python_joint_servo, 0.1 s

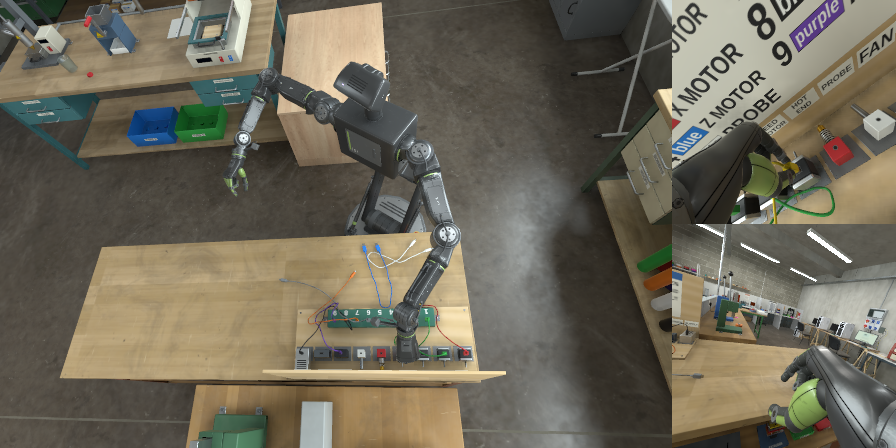R joints 34 95 -47 107 140 -11 -27, 497 -385 226, 41 45 -79, 89 0 46, 22, tips 15 21 124, 15 72 126, 6 43 74, -10 40 66, -21 39 59. L joints 75 50 -77 49 60 -57 42, 630 527 95, -4 -2 -100, -81 -59 4, 0, tips 15 -36 124, 16 -57 126, 7 -45 62, -11 -43 56, -22 -42 51. Torso joints 468. Base. Camera 772 593 1492, -27 -37 -89, -60 78 -15
right.servo_j([0.594, 1.659, -0.821, 1.875, 2.437, -0.188, -0.465])
right.gripper.move(0.022)
right.move_thumb(0.015, 0.021, 0.124)
right.move_index(0.015, 0.072, 0.126)
right.move_middle(0.006, 0.043, 0.074)
right.move_ring(-0.010, 0.040, 0.066)
right.move_little(-0.021, 0.039, 0.059)
left.servo_j([1.314, 0.876, -1.352, 0.850, 1.040, -0.998, 0.727])
left.gripper.move(0.000)
left.move_thumb(0.015, -0.036, 0.124)
left.move_index(0.016, -0.057, 0.126)
left.move_middle(0.007, -0.045, 0.062)
left.move_ring(-0.011, -0.043, 0.056)
left.move_little(-0.022, -0.042, 0.051)
torso.move(0.468)
base.move(0.000, 0.000, 0.000)

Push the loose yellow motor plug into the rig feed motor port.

right.servo_j([0.590, 1.658, -0.817, 1.874, 2.430, -0.188, -0.459])
right.move_thumb(0.015, 0.020, 0.124)
right.move_index(0.015, 0.073, 0.125)
left.servo_j([1.305, 0.872, -1.351, 0.842, 1.040, -0.988, 0.727])
left.move_thumb(0.019, -0.065, 0.111)
left.move_index(0.022, -0.027, 0.111)
